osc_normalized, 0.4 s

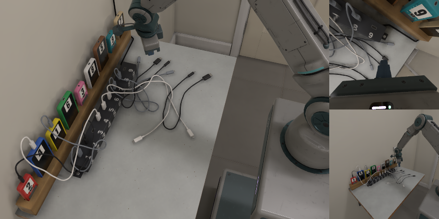R 585 -238 82, 4 -24 -97, 54 -81 22, 0. Base. Camera 281 528 891, 18 -55 -81, -95 -31 -1

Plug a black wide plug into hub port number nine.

[-0.009, -0.026, -0.017, -0.093, 0.127, 0.112, 0.73, 0.000, 0.000, 0.000]
